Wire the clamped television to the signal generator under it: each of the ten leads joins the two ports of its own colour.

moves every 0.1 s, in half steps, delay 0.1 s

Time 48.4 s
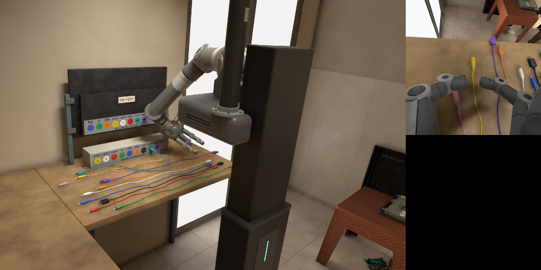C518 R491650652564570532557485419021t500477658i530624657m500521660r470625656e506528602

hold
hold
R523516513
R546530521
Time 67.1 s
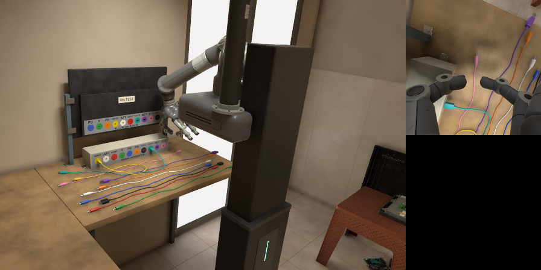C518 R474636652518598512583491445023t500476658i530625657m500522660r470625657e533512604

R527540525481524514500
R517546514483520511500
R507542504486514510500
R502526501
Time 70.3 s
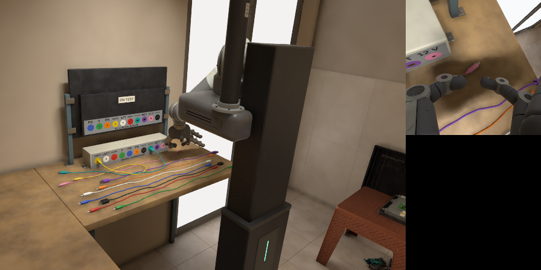C518 R480650647500584555596485523023t500476658i530625657m500522660r470625657e546519603

R500536536498498499500
R500534529e496532499
R501528520e501532498
R503522514e498522499
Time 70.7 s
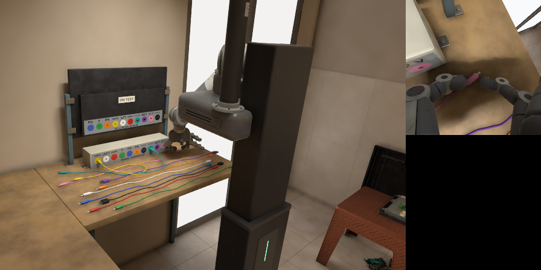C518 R480658654500584554596484524023t500476658i530625657m500522660r470625657e543525604

R501512506e497510501
Re500502500
hold
hold
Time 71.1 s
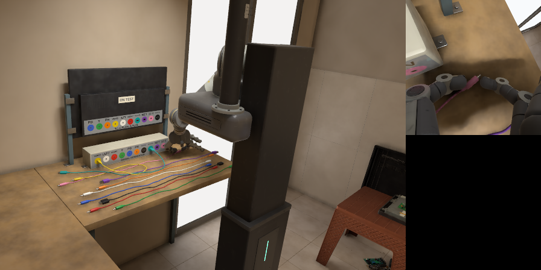C518 R480660655500584554596484524023t500476658i530625657m500522660r470625657e543527604

R500510500502498501500t500504500m500496500
R502514501502494501500t500505500m500495500
R506512499m500495500
Rt500499501m500499500
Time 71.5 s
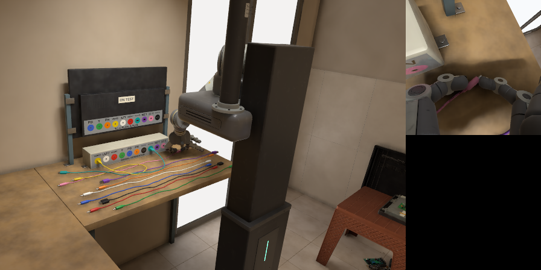C518 R480661655498583555595485527017t500479656i530625657m500519660r470625657e544528603

Ri500499501m500498499r500498501
Rt500499500i500495504m500495497r500494505
Ri500493506m500496498r500493506
Rt500501501i500493506m500496498r500494505
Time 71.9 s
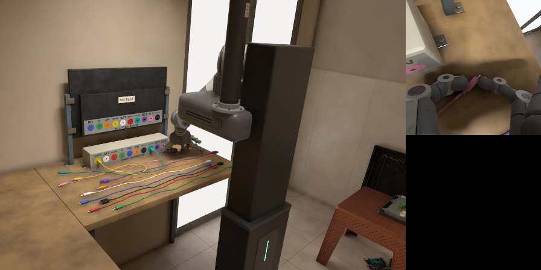C518 R480661656498583555595485527015t500479656i530622659m500517659r470622659e544528603

Rt500502501i500492506m500497499r500492506
Ri500492506m500496499r500492506
Rt500503501i500492506m500495499r500492505
R504506498t500503500i500492505r500492505
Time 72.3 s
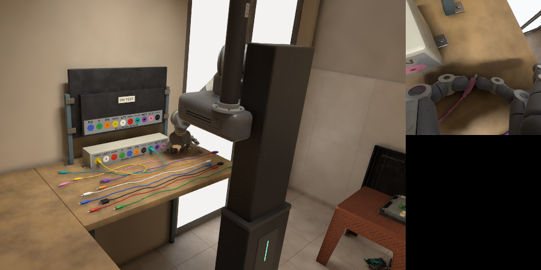C518 R480661655498584555595485527010t500480655i530613666m500513658r470614665e544528603

R506498494500506500500t500504500i500492505m500496499r500492505
R509490489500512500500m500495498r500492505
R513490484500520500500t500504500i500493504r500492505
R516498482500524500500i500494503m500496499r500492505
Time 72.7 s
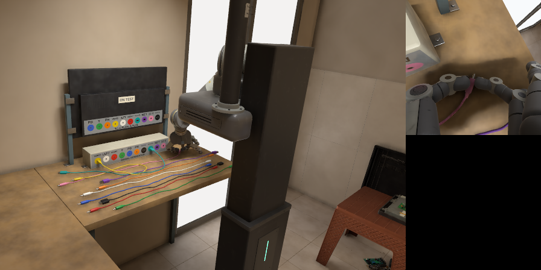C518 R482660654502584555597485520006t500482656i530605672m500512658r470606670e544527603

R514510485500520500500m500497499r500492504
R509516489500514500500i500496502m500497499r500491504
R505516492499508502500i500496502m500496498r500492504
Rt500504499m500494498
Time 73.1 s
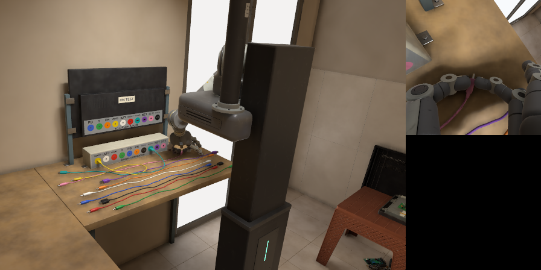C518 R485661652510583555598483508006t500483657i530599675m500512659r470603672e542529604

Rt500504498i500497501m500493497r500493504
R502510494
Rt500505498i500498500r500492504
R502510494500504507500i500499500r500494503
Rt500502499i500508496m500497498r500500501
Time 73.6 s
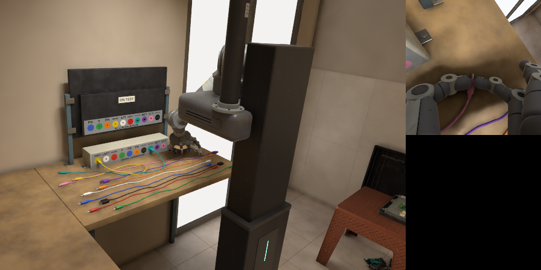C518 R485661651511583554598482508005t500483657i530595676m500511659r470603672e541529604

R501510496t500497500i500517491m500504500r500509495
Rt500494501i500523486m500509501r500519487
Rt500493501m500510501r500517487
Rt500492502i500514490m500507501r500515488
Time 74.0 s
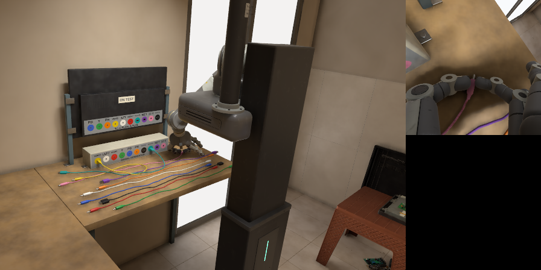C518 R485661651511583554598483507008t500483656i530609669m500514659r470612667e542529604

R499506497t500492503i500509493m500503500r500507494
Rt500492503i500507495
Rt500492504r500499500
R497504498t500492504
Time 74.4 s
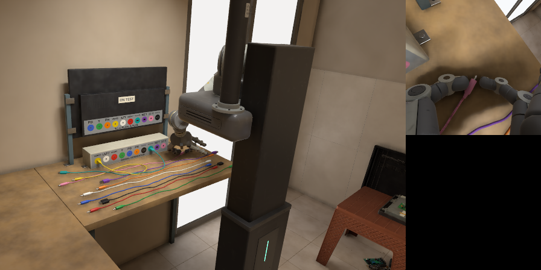C518 R485661651509583554599485506018t500480655i530623658m500521660r470625656e543529603

R497500498t500492505
R498492499r500501500
R498480499t500494504e504490501
R499468497t500499501
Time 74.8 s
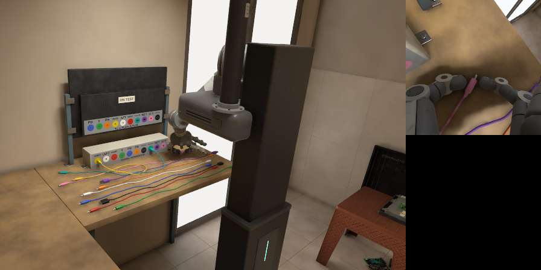C518 R485660651509584554599485507024t500474659i530625657m500521660r470625656e543528604

R498458492503502499500t500504499
R492450476509510501500t500505498
R487450461514516500500e486484503
R484468444520520499500e466510504
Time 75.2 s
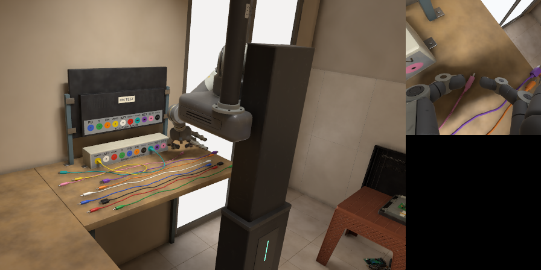C518 R484651648511582556599485503024t500474659i530625657m500521660r470625657e544522604

R481486437523522498500
R483510453520520499500
R490528472516514498500
R498520489511508498500
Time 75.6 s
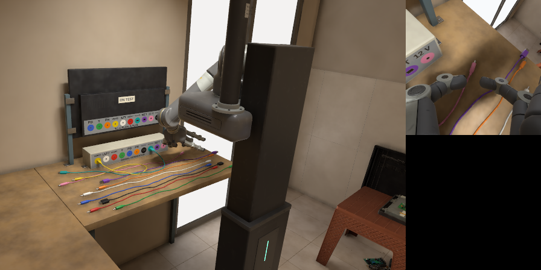C518 R481647637520573565598486486022t500476658i530625657m500521660r470625657e535526605

R501506496
hold
hold
R507514519498516499500
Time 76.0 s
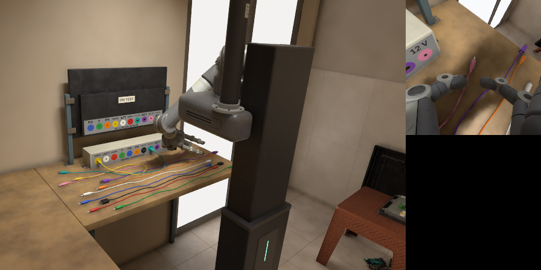C518 R481650635523569568597486482022t500476658i530625657m500521660r470625657e531530604

R511528538498532499500e483536496
R510534540498536499500
R510532533500534500500
R507528526500522500500
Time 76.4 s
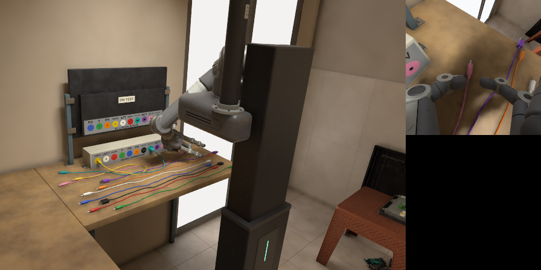C518 R483655641536570562592485463022t500476658i530625657m500521660r470625657e527536604

R504526519
R502516511
hold
hold
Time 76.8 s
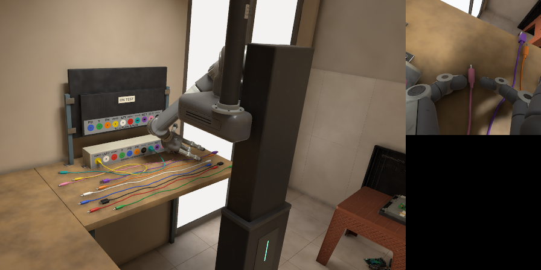C518 R484660646542570558588485455022t500476658i530625657m500521660r470625657e524541603

R503506499502500501500t500503499m500496500
R503512499t500504500m500495500
Rm500495500
Rt500503501m500495500
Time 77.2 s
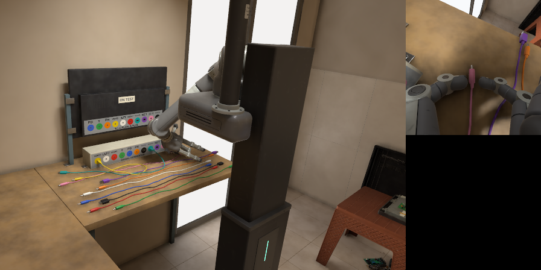C518 R484661646541569559588486455016t500479657i530625657m500518660r470625657e524542603

Rt500503501m500495500
Rt500503500m500495500
R505510496498500499500t500504500m500495500
Rt500504500m500495500
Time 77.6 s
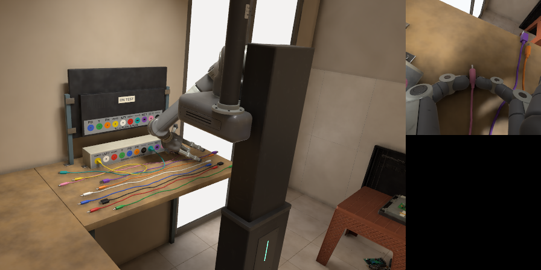C518 R484661646541570559588487454009t500481658i530625657m500513660r470625657e524542603

R505508496m500500499
Rt500502499i500499501m500494497
Rt500510494i500495504m500482488r500496503
Rt500517489i500493506m500471479r500493506
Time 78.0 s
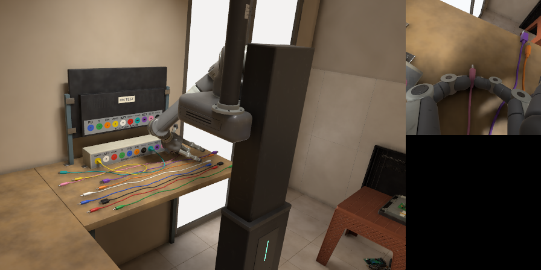C518 R484661646541570559588487455005t500483657i530625657m500511660r470625657e524542603

Rt500520487i500493506m500468475r500492507
Rt500521487i500492506m500467474r500492506
Ri500507494r500505495
Rt500521486r500511490
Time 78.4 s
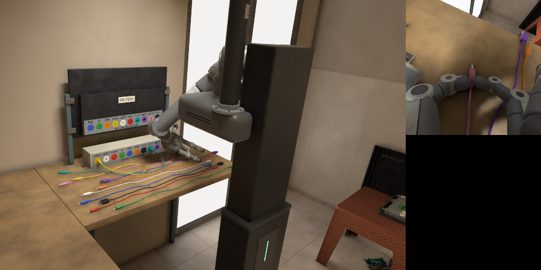C518 R484661646541570559588486455004t500483657i530617663m500510660r470620661e524542603

Rr500513487
Rr500507493
Rr500499501
Rr500497503
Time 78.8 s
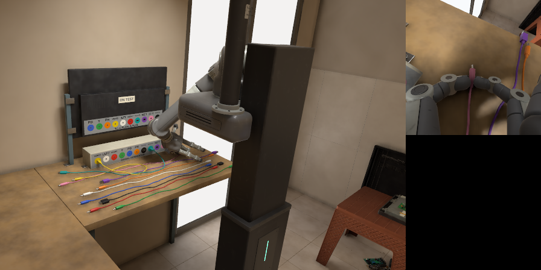C518 R484661646541570559588486455004t500483657i530626656m500510660r470630652e524542603

Rr500497504
hold
hold
hold
R504506498t500511493m500481488r500501499
